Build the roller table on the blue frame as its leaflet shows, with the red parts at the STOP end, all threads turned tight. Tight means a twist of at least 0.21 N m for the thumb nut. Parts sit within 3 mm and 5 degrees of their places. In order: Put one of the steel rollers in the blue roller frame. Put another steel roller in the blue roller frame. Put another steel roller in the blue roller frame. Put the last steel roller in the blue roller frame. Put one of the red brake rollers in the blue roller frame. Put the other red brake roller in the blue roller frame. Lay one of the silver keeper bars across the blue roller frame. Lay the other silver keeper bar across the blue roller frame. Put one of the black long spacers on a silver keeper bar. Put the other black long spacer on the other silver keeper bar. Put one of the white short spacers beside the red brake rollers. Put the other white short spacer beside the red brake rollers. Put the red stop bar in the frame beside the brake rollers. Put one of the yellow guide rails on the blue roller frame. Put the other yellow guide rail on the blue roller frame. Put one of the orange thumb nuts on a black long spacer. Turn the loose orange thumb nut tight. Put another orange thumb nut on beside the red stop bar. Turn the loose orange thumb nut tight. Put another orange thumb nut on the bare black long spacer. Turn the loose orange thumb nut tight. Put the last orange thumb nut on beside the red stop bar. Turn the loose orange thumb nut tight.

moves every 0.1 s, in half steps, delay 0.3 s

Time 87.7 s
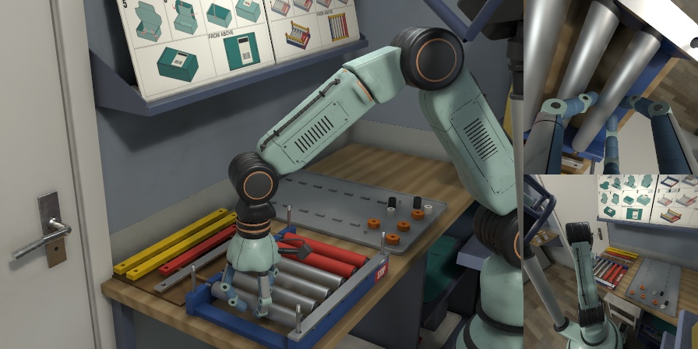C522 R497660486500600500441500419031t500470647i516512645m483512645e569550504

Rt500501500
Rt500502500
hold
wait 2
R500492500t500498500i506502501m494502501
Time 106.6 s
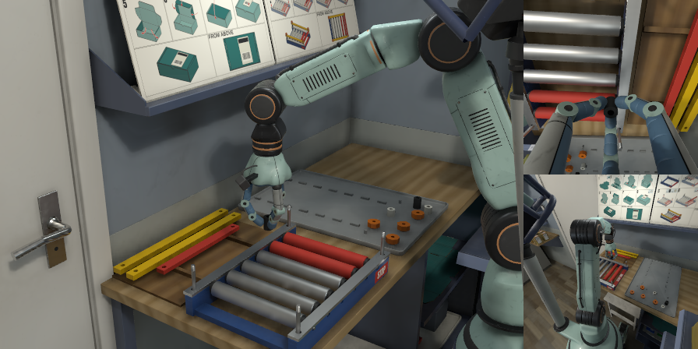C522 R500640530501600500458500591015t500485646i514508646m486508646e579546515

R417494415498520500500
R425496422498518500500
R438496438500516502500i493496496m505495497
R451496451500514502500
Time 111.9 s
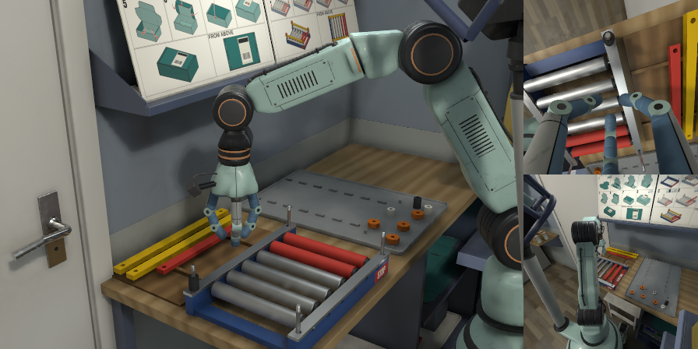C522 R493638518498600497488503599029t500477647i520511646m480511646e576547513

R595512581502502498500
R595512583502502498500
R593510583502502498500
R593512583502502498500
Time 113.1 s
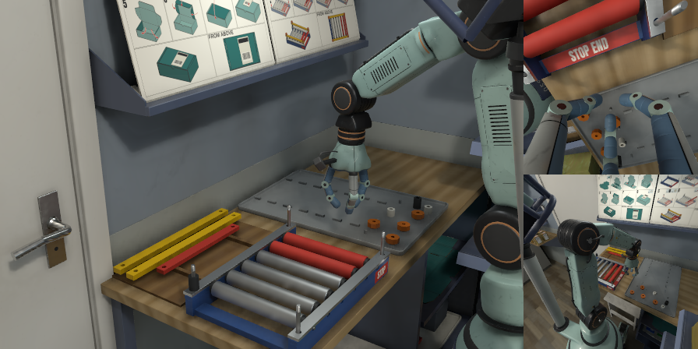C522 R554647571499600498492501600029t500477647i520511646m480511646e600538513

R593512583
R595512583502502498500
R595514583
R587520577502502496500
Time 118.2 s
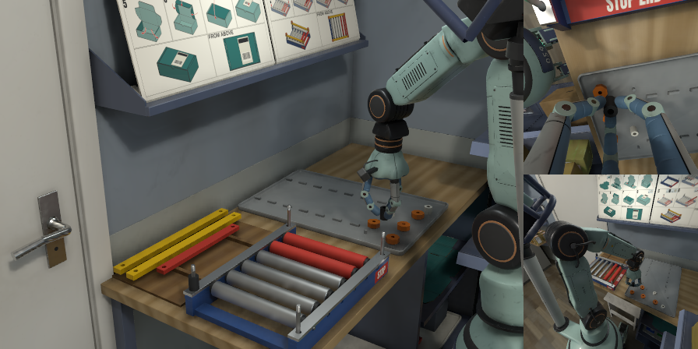C522 R567649560501600500472500596015t500483646i513507646m487507646e610536502

R436484392496486502500
R437484389496486502500
R437486387496488502500
R439488385496488502500
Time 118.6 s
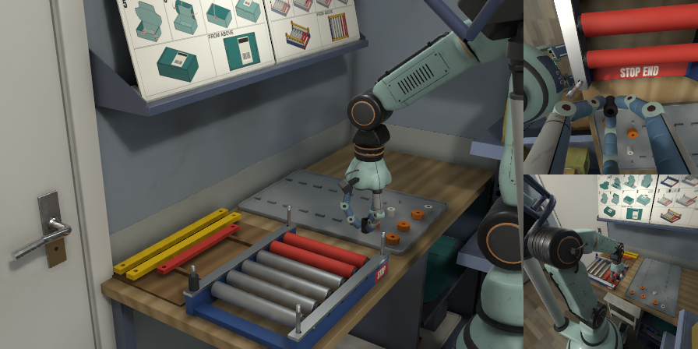C522 R553645537502600501463500593015t500483646i513507646m487507646e618536504

R439488385498488500500
R441488387498488500500i492497496
R441488385496486502500
R441488385496486502500
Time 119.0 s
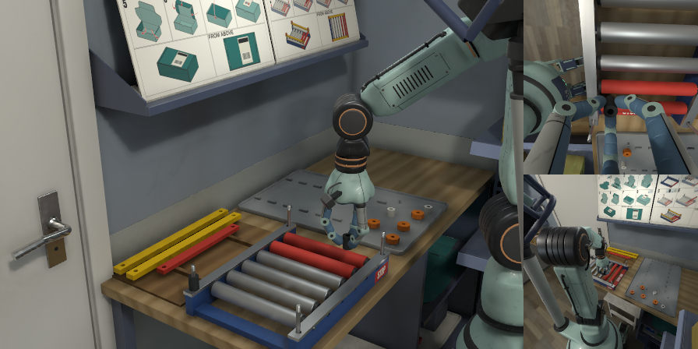C522 R540642513502600500454500589015t500483646i513507646m487507646e614536510

R441488387498488500500
R444490393498488500500
R450490401498488500500m507498497
R459492420498490500500
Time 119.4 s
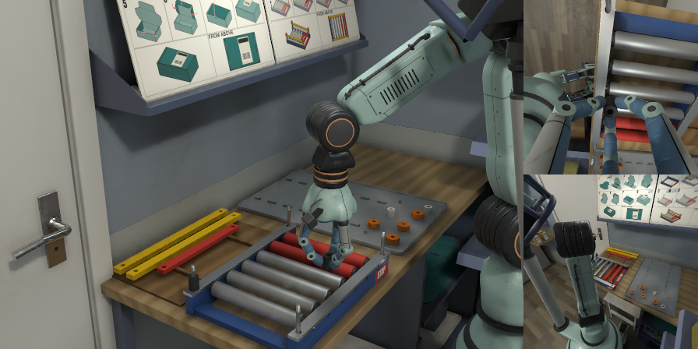C522 R528639488501600501446500584015t500483646i513508646m487507646e600538510

R468494438498492502500
R478496459
R486498475498498500500
hold
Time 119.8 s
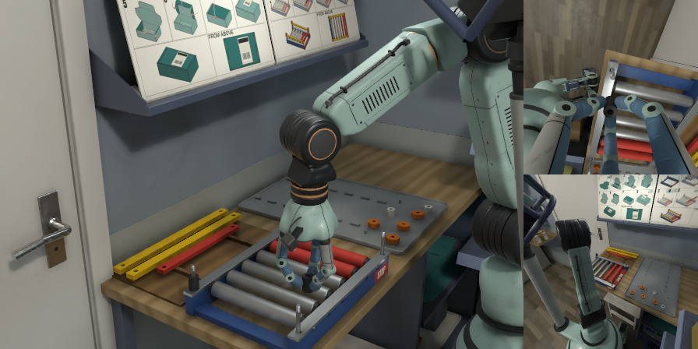C522 R519637469502600501439500579015t500483646i513508646m487507646e589541504

hold
R500500500
hold
hold
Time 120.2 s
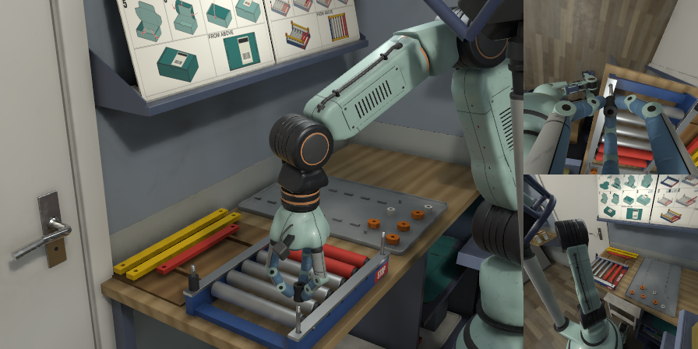C522 R516637464501600500438501578015t500483646i513508646m487507646e587542503

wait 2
R500504500i493496496
R500506500500500502500
R500508500
R500508500
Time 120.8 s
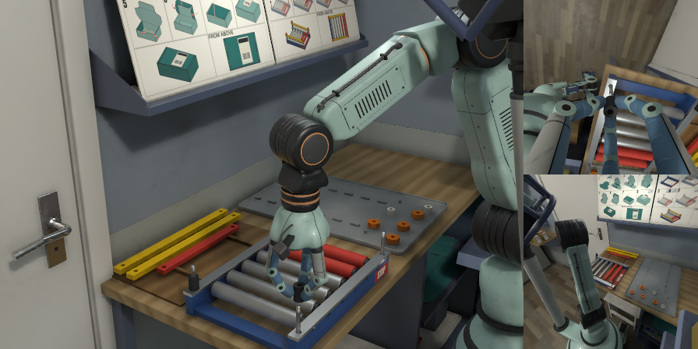C522 R516637464501600500438501578015t500483646i513508646m487507646e587542503

R500508500
R500508500
R500510500
R498510500
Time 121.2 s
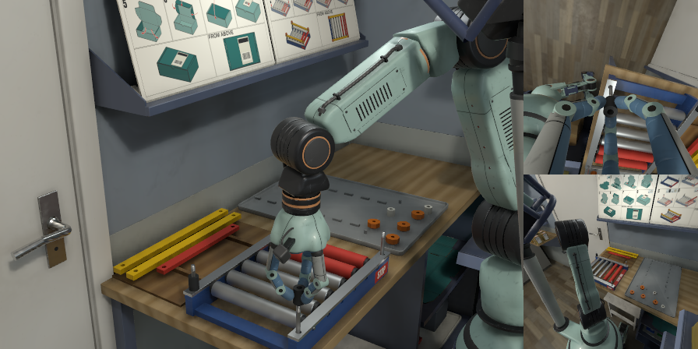C522 R516638464500600500438500578015t500483646i513508646m487508646e586542503

R498506500
hold
hold
R500508500
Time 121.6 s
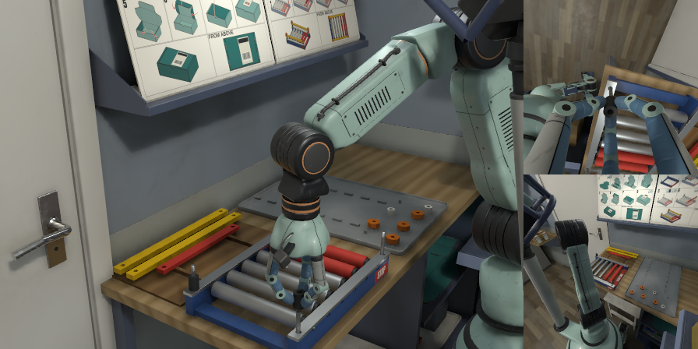C522 R516640464500600500438500578015t500483646i513508646m487508646e586542502

R500520500
R500534500
R500542500
R502540500
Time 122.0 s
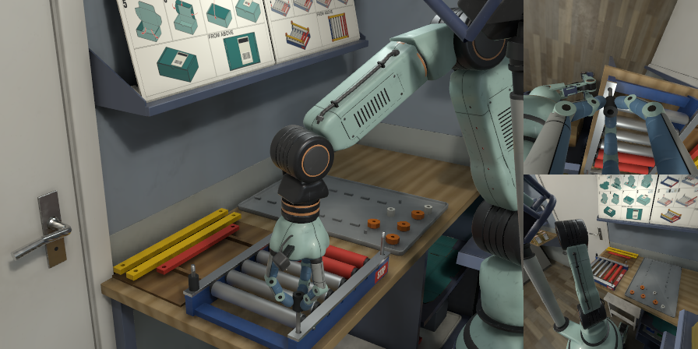C522 R516643464500600500438500578015t500483646i513508646m487508646e585542502

R502532500
R500522500
R500514500t500504499i495497498m505498498
R500506500t500501499i498499499m502499499
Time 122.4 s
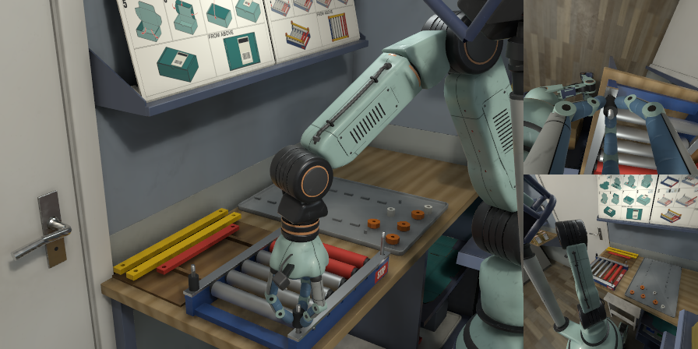C522 R516651464500600500438500578015t500483646i513508646m487508646e582544501

Rt500499500i501501500m499501500
Rt500497500i502501500m498501500
Rt500498500
hold
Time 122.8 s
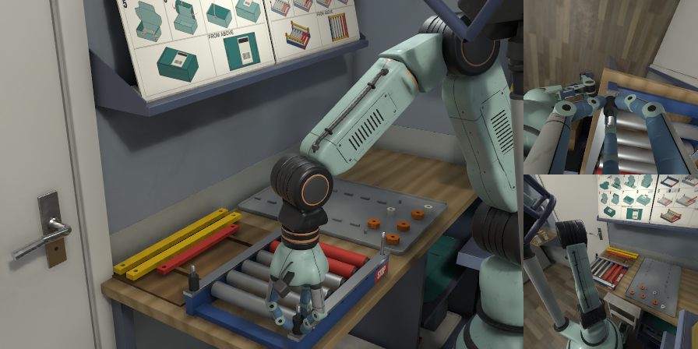C522 R516653464500600500438500578017t500483646i514508646m486508646e581544500

Ri501501500m499501500
Ri502501500m498501500
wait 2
Rt500499500
R500498500
R500488500
R500474500t500497500i503502500m497502500
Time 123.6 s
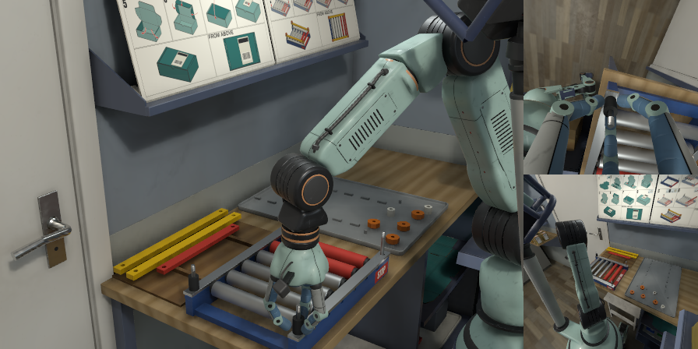C522 R516653464500600500438500578023t500481646i517510646m483510646e581544500

R500450502498502502500
R505434510
R516436531498502502500m499501501
R525450557498502502500
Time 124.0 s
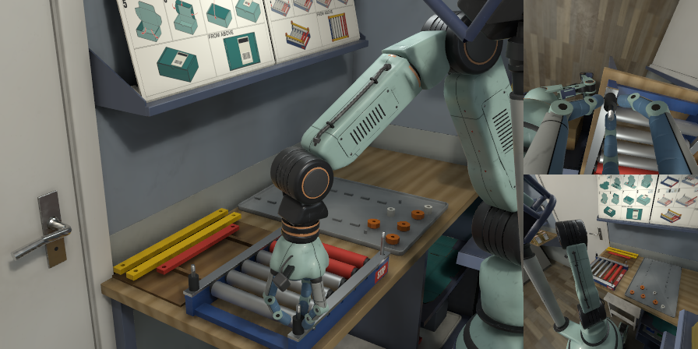C522 R516649464500600500438500578025t500479646i518510646m482510646e582543501

R539468586498502502500
R548484605500504502500
R555496615
R557506615502502500500
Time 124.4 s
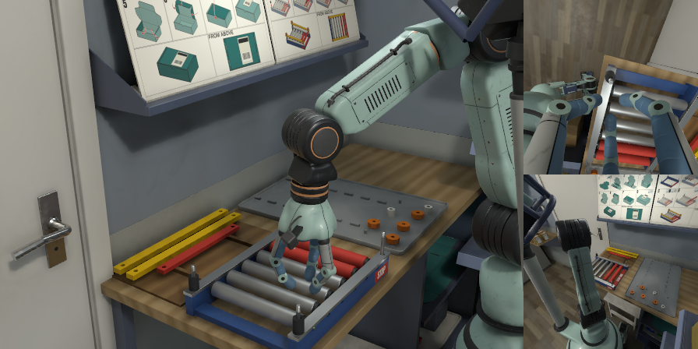C522 R521636476498600497439501579030t500477646i520511646m480512647e597539509

R557514613502502500500
R559518613
R559520613502502500500
R561522613504502498500
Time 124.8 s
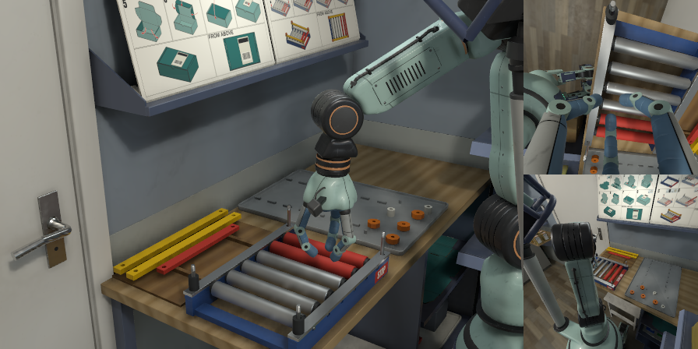C522 R533636501496600497441500581029t500477646i520512646m480512647e614536512

R559524613504502498500
R559524613
R561524613504502500500
R559522613504504500500
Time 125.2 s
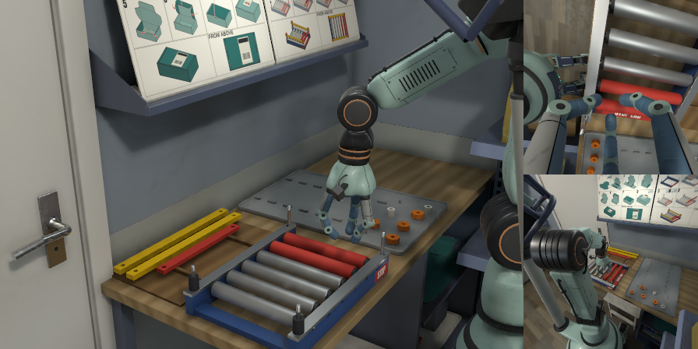C522 R544640522496600497442500581029t500477646i520512646m480512647e621536507

R559522615504504498500
R557522615
R557524615504502496500
R555526617
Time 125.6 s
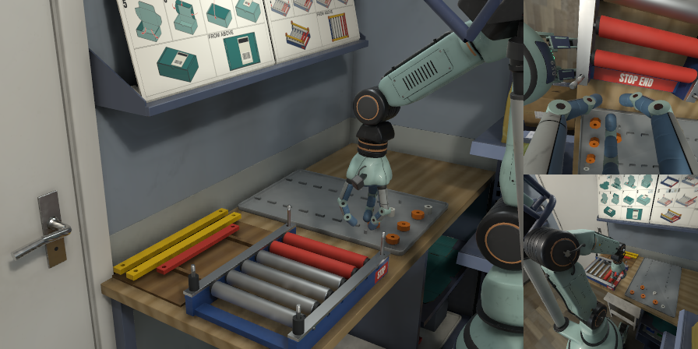C522 R558645549496600498444499583029t500477646i520512646m480512647e614536500

R553526615
R553528615504502496500
R550528609
R544526598502502496500
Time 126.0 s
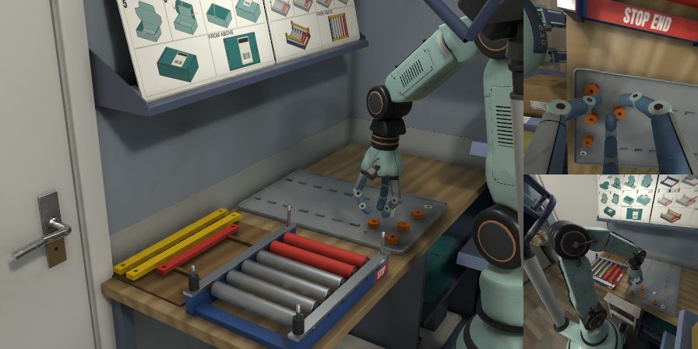C522 R570651574497600498444500583029t500477646i520512646m480512647e602538510

R537522582502502496500
R528518564502502496500
R518512541
R512508525
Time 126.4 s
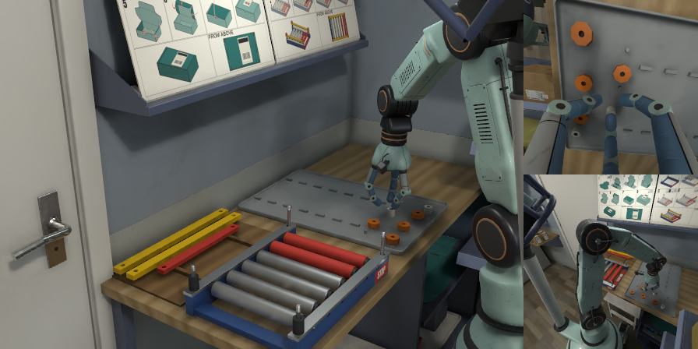C522 R580656594499600499446500584029t500477646i520512646m480512647e597542527

R505504512
R502502504
hold
hold
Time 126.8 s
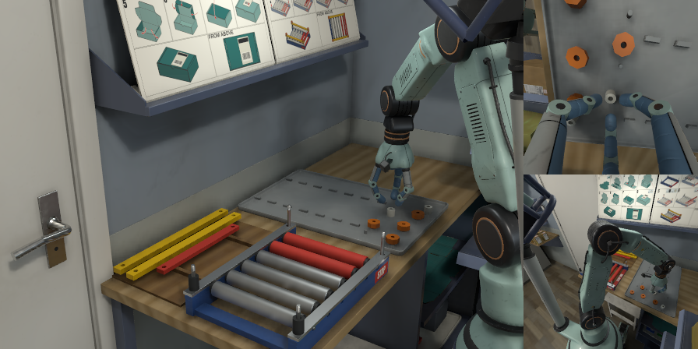C522 R582658601500600499446500584029t500477646i520512646m480512647e596543532

hold
R500508500
R500518498
R500528500
R500530500
R500526500
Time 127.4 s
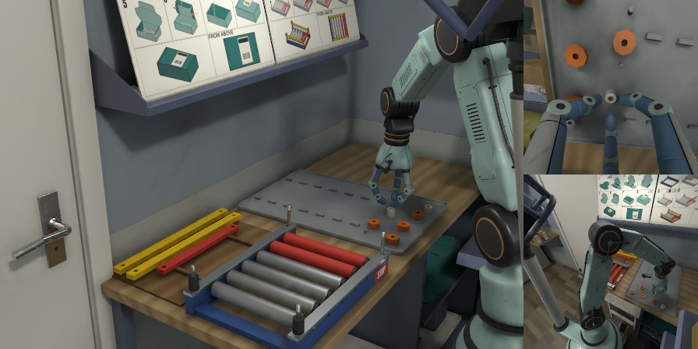C522 R582659601500600499446500584029t500477646i520512646m480512647e596544533

R500518500
R500508500
hold
hold
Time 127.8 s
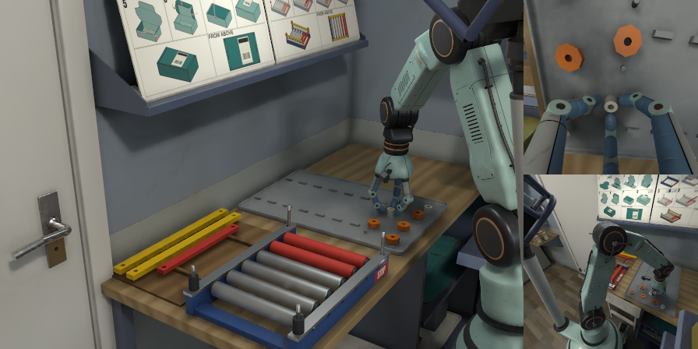C522 R583665601500600499446500584029t500477646i520512646m480512647e595545536

Rt500505501i496497501m505497500
Rt500510501i492495501
Rt500507500i494497500
Rt500506499i494497499m501499499
Rt500502499i497498498m505497498
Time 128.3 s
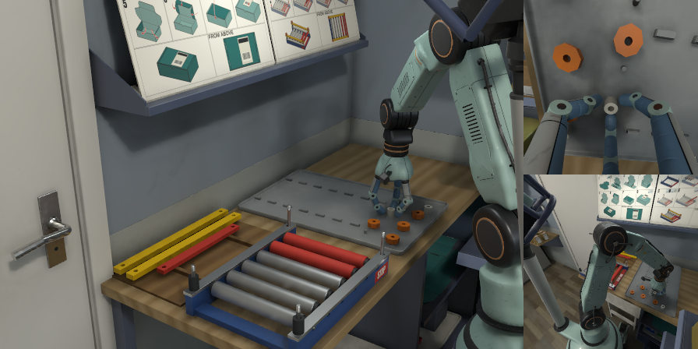C522 R583665601500600500446500584026t500479647i519511647m482511647e595545536

Rt500502498i496498497m506497497
Rt500503499i496497498m507497498
Ri496498498
Rt500503499m506497498
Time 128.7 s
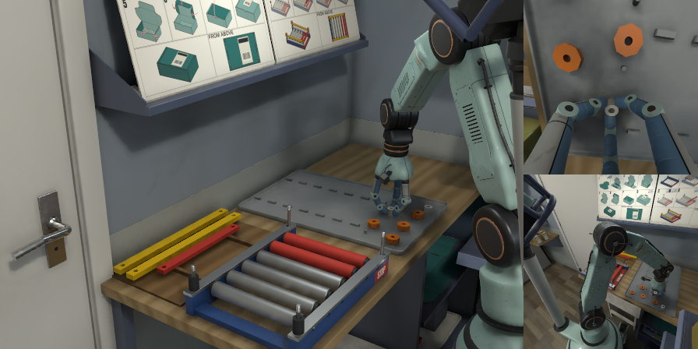C522 R583665601500600500446500584016t500486646i513508646m484509647e595545536

Ri495498498
Rt500504498m506497497
R500498500m507497497
R500490500
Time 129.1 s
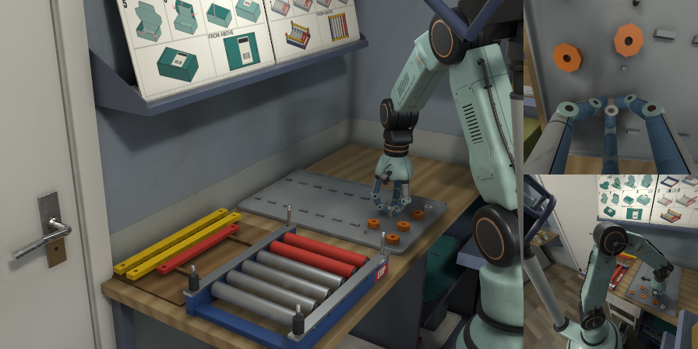C522 R583665601500600500446500584015t500486646i513507646m485508647e595545536

R498478500500502500500
R492472496500510500500i494498497
R483472491500520500500
R467474482500536500500
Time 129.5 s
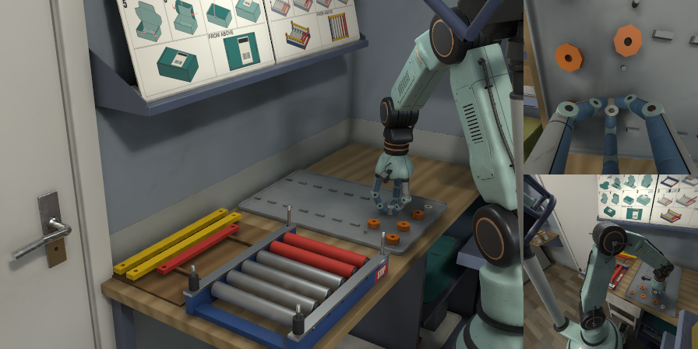C522 R582663601500600500447500585015t500486646i513507646m485509647e596545535

R448472473500556500500t500503499i495498499m505496498
R426466462500574500500
R411462453500586500500t500504498i494498498m507496497
R403460448500592502500t500505498i493497497
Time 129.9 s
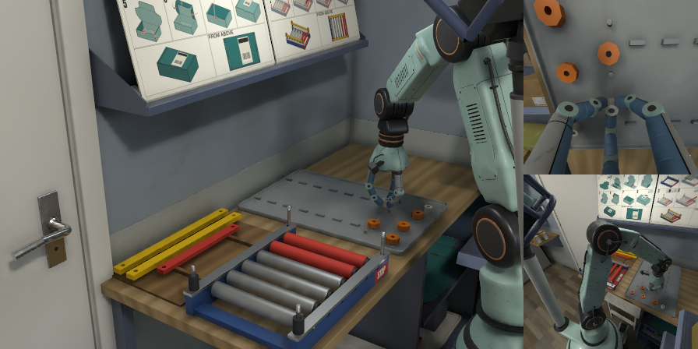C522 R575657597500600500472500596015t500486646i513507646m485509647e595543529

R399458448500594502500i493497496m508496496
R399458448498594502500
R399460446498594502500
R401464446498594502500
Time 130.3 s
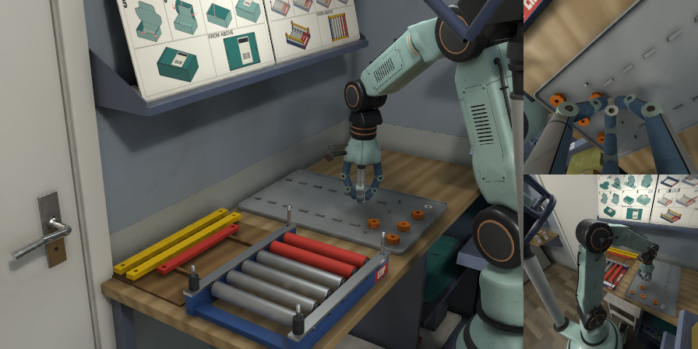C522 R555648586501600500537499593015t500486646i513507647m485508647e595541522

R401466446500594502500
R409472451500586502500
R419480455498578502500
R434492462498566502500
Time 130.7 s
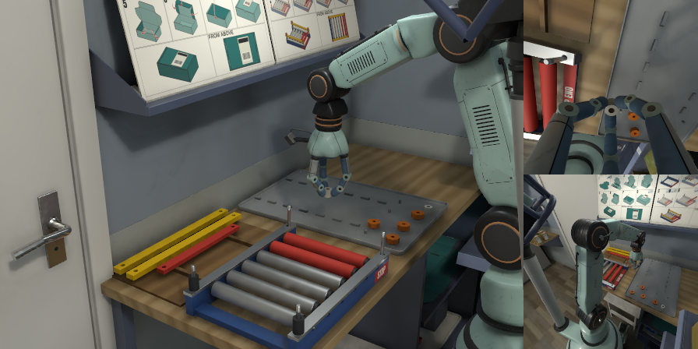C522 R536640576501600500584499554014t500486646i513507646m485508647e593541520

R450502469500552502500
R469504478500536502500
R483504487498520500500
R492504496498510500500t500503498i496499498m505496497
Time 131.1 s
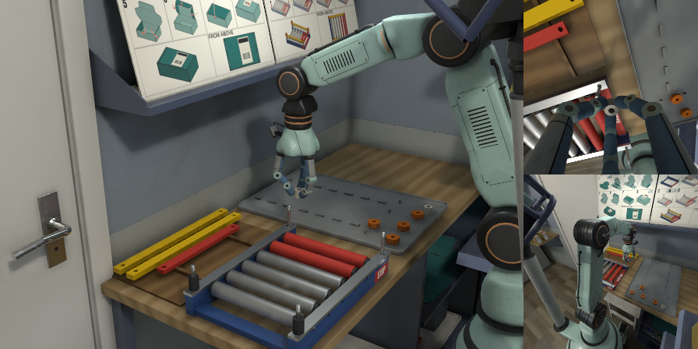C522 R519637566501600500600499499014t500486646i513507646m485508647e586544521

hold
R500500500
hold
hold
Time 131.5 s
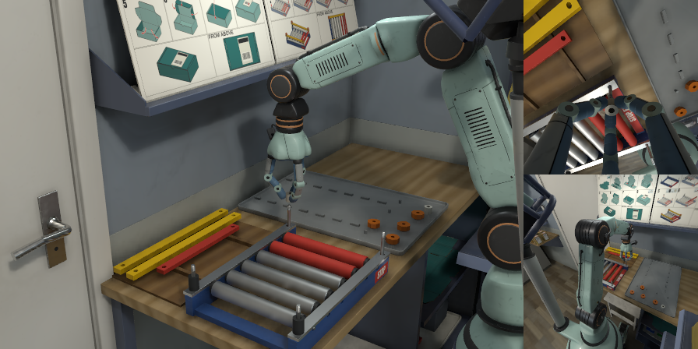C522 R516638564501600499599499489015t500486646i513507646m485508647e585544522

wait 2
R500502500t500504499i495498498m506497498
R498506502
R496508502500502498500m507497497
R496508502498502498500m507496497
R498510500
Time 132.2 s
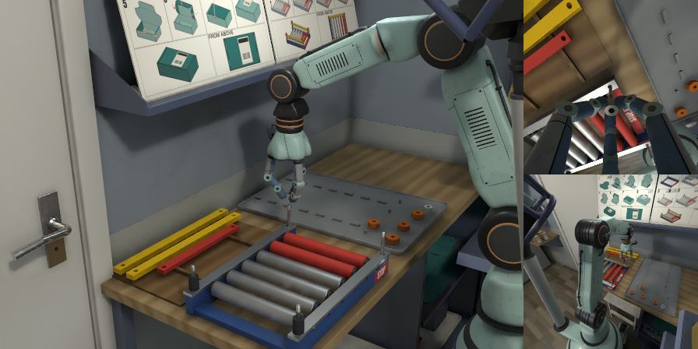C522 R516638564501600499599499489015t500486646i513507646m485508647e585544522

R500510500
R502510500
R500510500
R500506500
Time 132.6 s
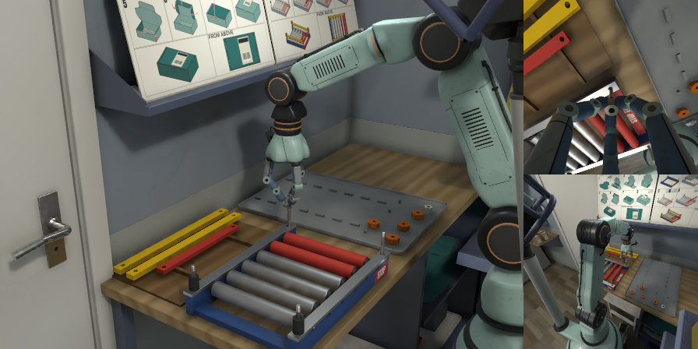C522 R516640564502600498599498488015t500486646i513507646m485508647e583545523

hold
Rt500504498i494497498
Rt500505498
R500502500i493497497m507495496
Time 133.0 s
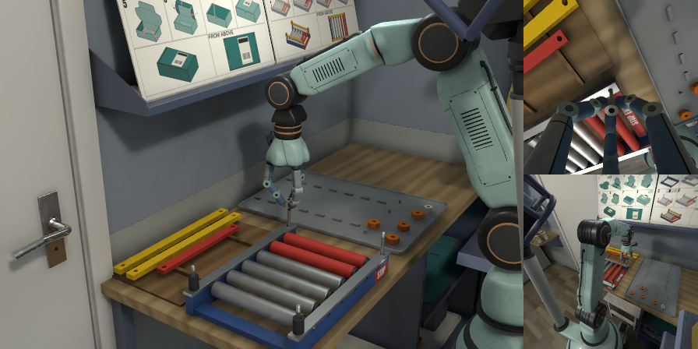C522 R516642564502600498599498488015t500486646i513507646m485508647e583545523

R500508500m508495496
R500518500
R500532500
R500544500
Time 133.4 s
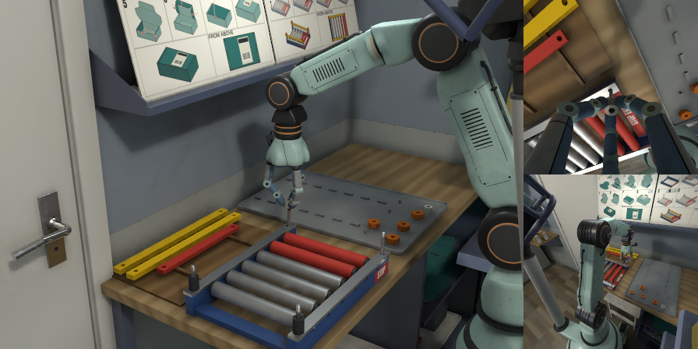C522 R516642564502600498599498488015t500486646i513507647m485508647e583545523

R500540500
R500530500
R500520500
R500514500t500504498i495498498m506497497
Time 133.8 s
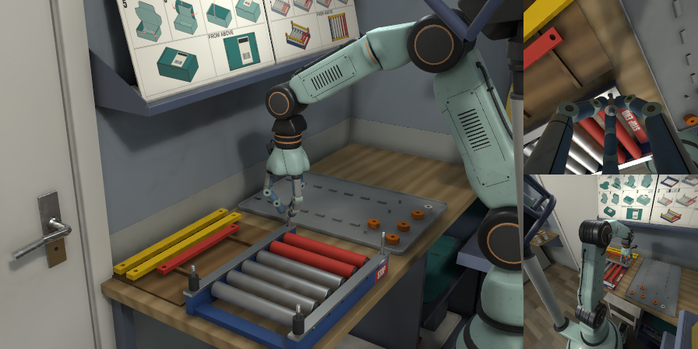C522 R516650564502600498599498488014t500486646i513507647m485508647e580547525

R500508500t500501499i498499499m502499499
Rt500499500i501501500m499501500
Rt500497500i503502500m497501500
Rt500496500i504502500m497502500
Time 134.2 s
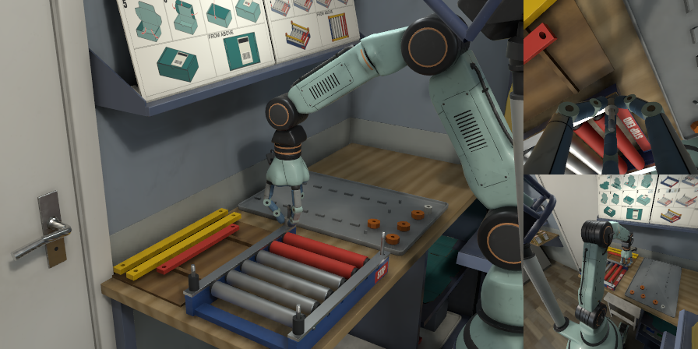C522 R516654564502600498599498488015t500486646i513507647m485508647e579548525

hold
Rt500497500i502501500m499500500
Rm501500500
hold
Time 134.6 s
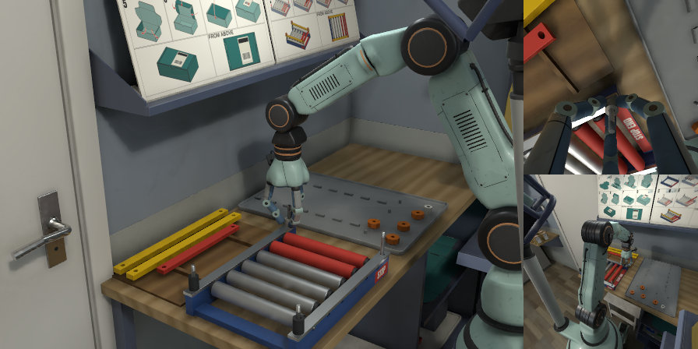C522 R516654564502600498599498488021t500483646i516509647m482510647e579548525

Rt500499500
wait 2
R500488500
R500472500t500497500i502502500m498501500
R502448500500502502500
R506428502498504502500
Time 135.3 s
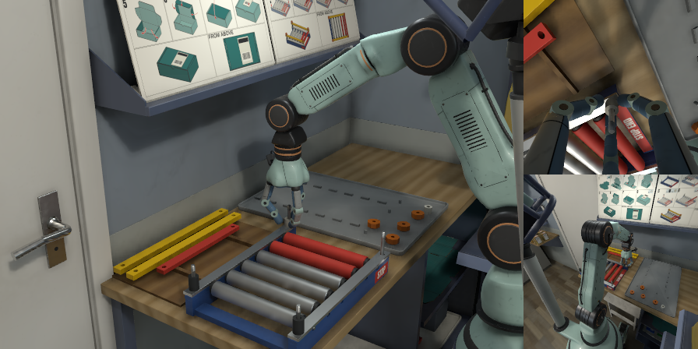C522 R516654564502600498599498488024t500480646i517510647m483510647e579547525

R522416507496504502500
R543416516496506502500
R568436526498508502500
R586468533500508500500
